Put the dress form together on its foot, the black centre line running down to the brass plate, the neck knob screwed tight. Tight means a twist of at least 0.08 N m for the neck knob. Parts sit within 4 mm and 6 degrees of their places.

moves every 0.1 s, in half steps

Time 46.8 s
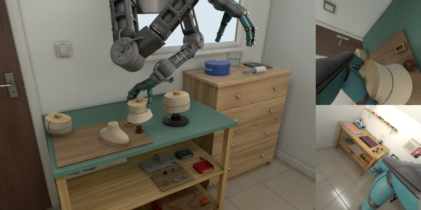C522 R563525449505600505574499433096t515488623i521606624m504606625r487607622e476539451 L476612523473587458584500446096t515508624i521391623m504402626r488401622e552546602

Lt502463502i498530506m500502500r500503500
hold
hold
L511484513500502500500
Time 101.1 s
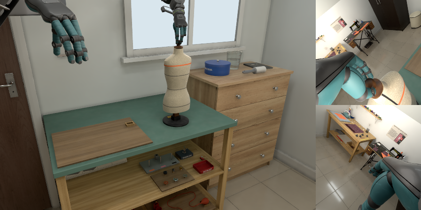C522 R448525389505600505574499433096t515488623i521606624m504606625r487607622e361539390 L528543578501600500494500600022t516472624i524437625m505434625r490459559e451449610

L500502502500578502500t499490498i499504499m501506498r500499497e516626512
Re498500500 L499502506500564502500t498493498i499502499m501505498e509644506
L499504506502558500500t499495499i499501500m500504499r500499498
L500504498502558500500t499496499i499500500r500499500
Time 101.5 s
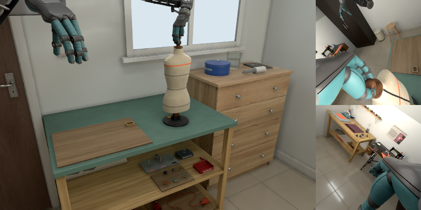C522 R448525389505600505574499433096t515488623i521606624m504606625r487607622e361538390 L527543578500600499537501593024t515473624i524436625m507433625r490458556e454477611

L502502499502554500500m500504499
L500502498502536500500t500498500i500501500m500502500
L500500498502516500500t500501500i501500500m500499500r500501500
Lt500503500i501497500m500497500
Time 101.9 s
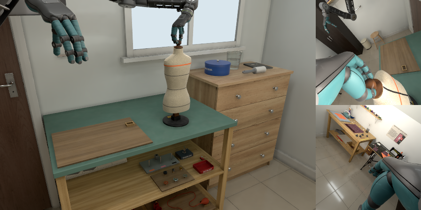C522 R448525389505600505574499433096t515488623i521606624m504606625r487607622e361538390 L528543578500600499561501579026t515475624i524435625m506432626r490458557e459487605

Lt500505500i500495500m500495500
Lt500505500i500493500m500494500r500501504
Lt500503500m500497500r500501505
Lr500502506
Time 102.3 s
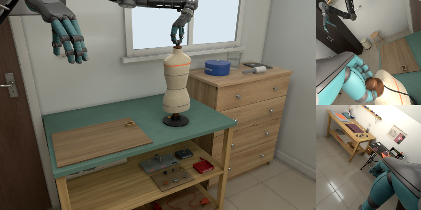C522 R448525389505600505574499433096t515488623i521606624m504606625r487607622e361539390 L528543578500600500561500579036t515479624i524429625m506427626r490459560e459487605

L500500500500498500500i500498500r500501505
L500500500500480500500r500500504
L500500500500456500500
L500500500500438500500
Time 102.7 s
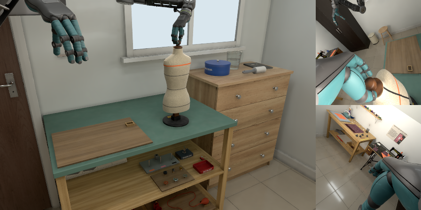C522 R448525389505600505574499433096t515488623i521606624m504606625r487607622e361539390 L527543578500600500547500588038t515479624i524427625m506427626r490460565e456483608

Re500500500 L500498498498428500500r500500501e472354530
L500498498499420498500e477334511
L501498502500410498500
L497500503498404500500
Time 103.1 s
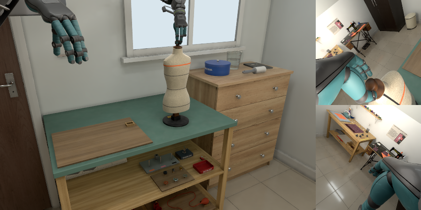C522 R448525389505600505574499433096t515488623i521606624m504606625r487607622e361539390 L528543577500600500490500600038t515479624i524427625m506427626r490460566e451454611

L497500503498402500500
L499500504500404498500
L500500500500404498500
L498498500499404498500
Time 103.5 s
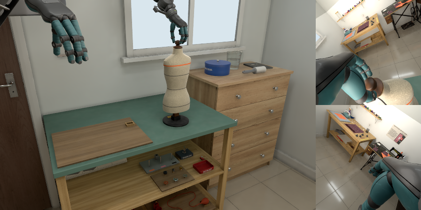C522 R448525389505600505574499433096t515488623i521606624m504606625r487607622e361539390 L527543578499600500420500560038t515479624i524427625m506427626r490460566e445435608

L498498500499406498500
L500500500500416500500
L500500498500432500500
L500500498500454498500t500496500i500505500m500506499
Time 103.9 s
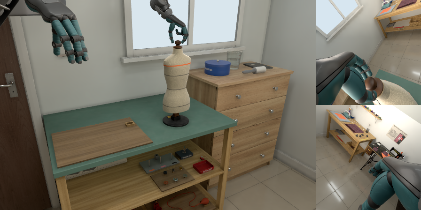C522 R448525389505600505574499433096t515488623i521606624m504606625r487607622e361539390 L527543578500600499400500506037t515479624i524427625m506427626r490460566e451422595

L500500500502478499500
L500500500502492500500t500496500i500505500m500506500
Lt500496500i500504500
Lm500500501
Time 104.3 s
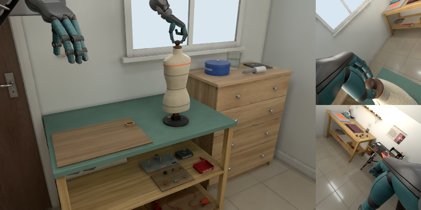C522 R448525389505600505574499433096t515488623i521606624m504606625r487607622e361539390 L527543578500600500400500499028t515475624i524433625m506433626r490460566e453420591

Lt501489498i499505499m500506498r500500499
Lt502476492i498511496m499512494r500500497
L500502500500514500500t502474491i498512496m499514494
L500502500500536500500t502477493m499514495r500500497
L500500502500558500500t500486496i499507498m500510497r500500497
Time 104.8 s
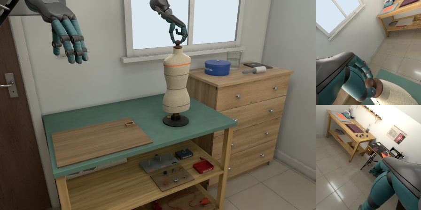C522 R448525389505600505574499433096t515488623i521606624m504606625r487607622e361539390 L527543578500600500401500512023t516472624i524435625m505434625r490460563e451422595

L500500500500578502500t500488497i499506499m500509497
L500502500500590502500i499505499m501508497r500500497
L501502502500594500500t499489497m501507498r500499497
L500502502500596500500t499489497i499504499
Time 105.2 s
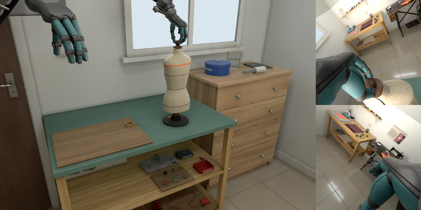C522 R448525389505600505574499433096t515488623i521606624m504606625r487607622e361539390 L527543578500600500428500570023t516473624i524435625m506434625r490459559e445436608

L500502500500596502500t499491498i499503499m500506498r500499497
L500502498500594502500t499492498m500505498r500499498
L502502499500594500500t499493498
L502502499500590500500r500499499
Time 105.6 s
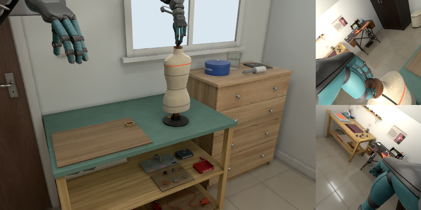C522 R448525389505600505574499433096t515488623i521606624m504606625r487607622e361539390 L528543578501600500493500600024t516474624i523435625m506434625r490458557e451453611

L500502500500578502500t499490498m500507498r500499499
L499502504501570502500t499486496i500505499m500508497e517658488
L499502506502562500500t500483495i499507498m499510496
L502502499502560500500t500486496i499505499m500508497
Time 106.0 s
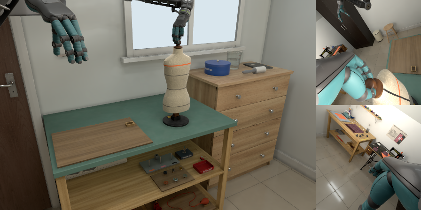C522 R448525389505600505574499433096t515488623i521606624m504606625r487607622e361539390 L527543579500600499540501592024t515473624i524436625m506434625r490457556e455482609

L501500496502540500500t500494499i499502500m500503499
L500498498502516500500t500501500i500499500m501499500
L500500500502504500500t500503500i500497500m500497500
Lt500505500i500495500m500495500
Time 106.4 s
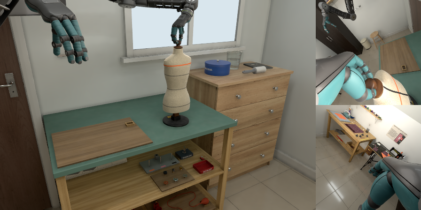C522 R448525389505600505574499433096t515488623i521606624m504606625r487607622e361539390 L527543578500600500561500579026t516474624i523435625m507433625r490457556e459487605

hold
Li500496500m500496500r500501502
Lr500501505
L500500500500498500500i500498500r500503506
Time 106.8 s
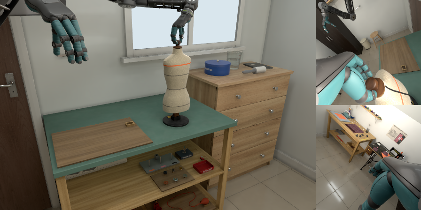C522 R448525389505600505574499433096t515488623i521606624m504606625r487607622e361539390 L528543578500600500561500579036t516479624i523429625m506427625r490458558e459488605

L500500500500480500500t499501500i500498500r500502507
L500500502500456500500r500501505
L500498502500440500500r500500504
Re500498500 L500498498498434500500e475366529
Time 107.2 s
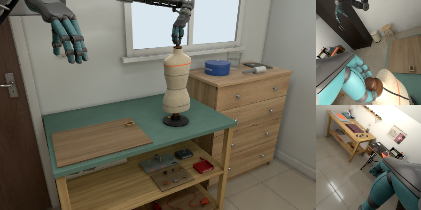C522 R448525389505600505574499433096t515488623i521606624m504606625r487607622e361539390 L527543578500600500537500593037t515479624i523427625m506427625r490460565e454478610

L501498496498428500500
L500498502499416498500
L499500504499408498500
L499500506498404500500
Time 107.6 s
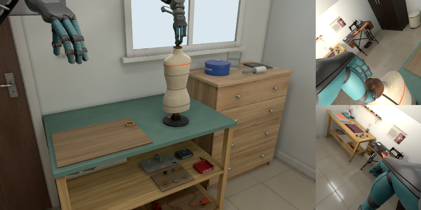C522 R448525389505600505574499433096t515488623i521606624m504606625r487607622e361539390 L528543578500600500477500597038t515479624i523427625m506427625r490460566e450448611

L500500502500404500500
L498500500500404498500
L498500500500404498500
L498498500498406500500
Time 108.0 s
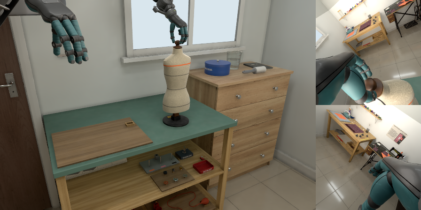C522 R448525389505600505574499433096t515488623i521606624m504606625r487607622e361539390 L527543578500600500424500565038t515479624i523427625m506427625r490460566e446432606

L500498500499412498500
L500500500500426498500
L500500500502446500500t500496500i500504500m500505500
L500500498502470500500
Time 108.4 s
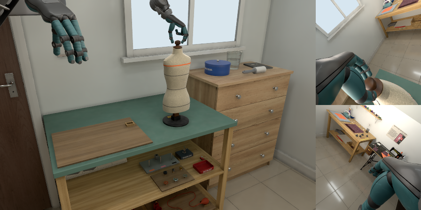C522 R448525389505600505574499433096t515488623i521606624m504606625r487607622e361539390 L527543578500600499400500509038t515479624i523427625m506427625r490460566e452421594

Lt500496500i500504500m500505500
L500500500500498500500t500497500i500504500m500504500
Lt500497500
Lt500499500i500499500m500501499
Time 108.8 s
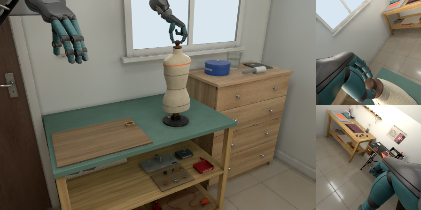C522 R448525389505600505574499433096t515488623i521606624m504606625r487607622e361539390 L527543578500600500400500500028t515475624i523433625m506433626r490460566e453420592

Lt501486496i499505498m500507497r500500498
L500500500500508500500t502477493i499509497m499511495r500500497
L500502500500528500500t502477492i499510497m499512495
L502500500500552500500t502477492i499511497m499513495r500500497
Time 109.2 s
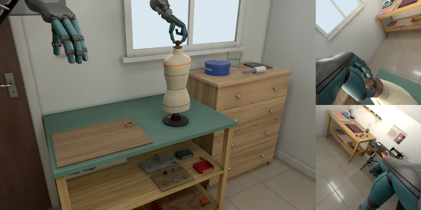C522 R448525389505600505574499433096t515488623i521606624m504606625r487607622e361539390 L527543578500600500400500509023t516471623i524434624m506433625r490460563e451422595

L500500500500574500500t501479494r500500497
L500500502500588500500t501479493m500514495e465568570
L500502502500594500500t501477492i498511497r500500497
L501502502500594500500i498510497
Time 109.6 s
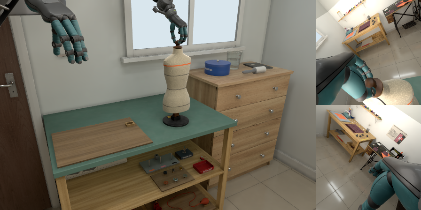C522 R448525389505600505574499433096t515488623i521606624m504606625r487607622e361538390 L527543578500600500431500573022t516472624i523435624m506434625r490460559e445435608

L500502500500594502500t500480494i499509498m500512496r500499497
L500502500500594502500t500483495i499507498m500510497
L500502498500594500500t499485496m500509497r500499498
L500502498500594500500t499487497i499505499m500508498r500499499
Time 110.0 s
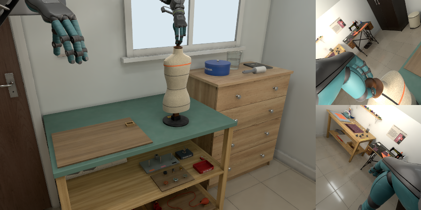C522 R448525389505600505574499433096t515488623i521606624m504606625r487607622e361538390 L527543578501600500487501599023t516472624i524435624m506434625r490459557e450452612

L500502498500586502500t499489497i499504499r500499499
L501502504501578502500t499489497m500507497r500499499e526660486
L499502504502568500500t499491497i499503499m501506497r500499499
L501502496502560500500t499492498m501505498
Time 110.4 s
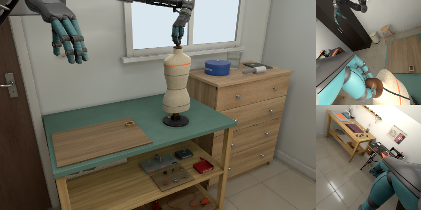C522 R448525389505600505574499433096t515488623i521606624m504606625r487607622e361539390 L527543578501600499545501589024t515473624i523435625m506434625r490457556e455481609

L500500498502540500500t500497500i500501500m500502500
L500500498502518500500t500501500i500499500m499499500r500501501
Lt500502500i500497500m499497500
Lt500504500i500495500m500495500
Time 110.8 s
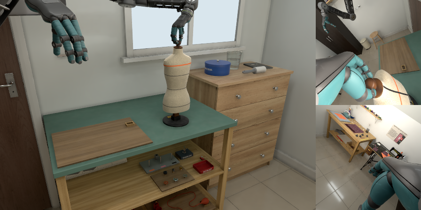C522 R448525389505600505574499433096t515488623i521606624m504606625r487607622e361539390 L527543578500600500561500579028t515475624i523433625m505431625r490458556e459487605

Lt500504500
Lm500496500r500501502
Li500498500m500498500r500501505
L500498500500498500500t500501500r500501505
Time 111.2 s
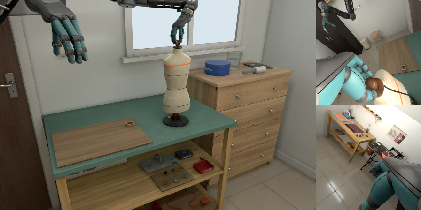C522 R448525389505600505574499433096t515488623i521606624m504606625r487607622e361539390 L527543578500600500561500579035t515478624i523429625m506427625r490459558e459487605

L500498500500480500500m501500500r500501506
L500500500500456500500i500499501r500501505
L500500500498436500500r500500504
L500498500498424500500t500501500e473356529
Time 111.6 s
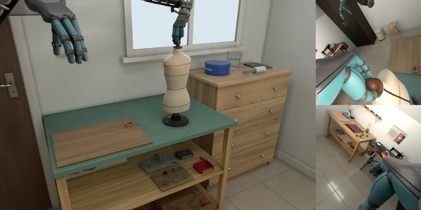C522 R448525389505600505574499433096t515488623i521606624m504606625r487607622e361539390 L527543578500600500529500596037t515479624i523427626m507427625r490460566e454477611

L500498498498416500500
L501498502499408498500
L499502504500404500500
L499500504500402500500
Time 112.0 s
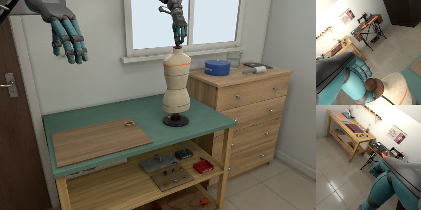C522 R448525389505600505574499433096t515488623i521606624m504606625r487607622e361538390 L528543578499600500462499592037t515479624i523427626m507427625r490460566e449447611

L498500501499404498500
L498500500499404498500
L500498500500404498500
L500498500500406498500
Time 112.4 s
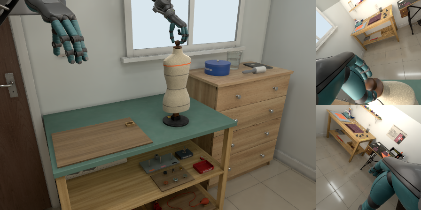C522 R448525389505600505574499433096t515488623i521606624m504606625r487607622e361538390 L527543578500600500410500543037t515479624i523427626m507427625r490460566e446431605

L500500500500418498500
L499500498500434500500i500502500m500501500
L500500498500456500500t500496501i500506500m500505500
L500500500500478498500
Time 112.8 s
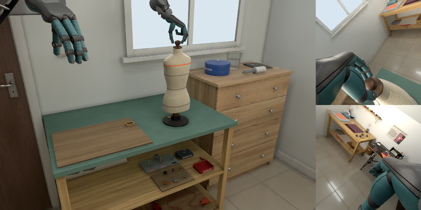C522 R448525389505600505574499433096t515488623i521606624m504606625r487607622e361538390 L527543578500600500400500503035t515479624i523429626m507428625r490460566e453421593

L500500500t500495500i500505500m500505500
Lt500498500m500501500
Lt500490498i500505499m500505499r500500499
Lt501484495i499509497m499508497r500500497
Lt501482495i499509497m499509497
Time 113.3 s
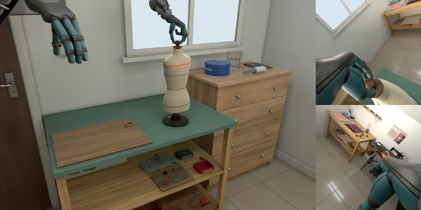C522 R448525389505600505574499433096t515488623i521606624m504606625r487607622e361538390 L527543578500600500400500500025t515474624i524435626m507433625r490460566e453421592

L500500500500514502500t501487496i499507498m500507497r500500497
L500500500500538502500t501487497m500507498r500500497
L500500500500562500500
L500500502500580500500t501488497r500500497
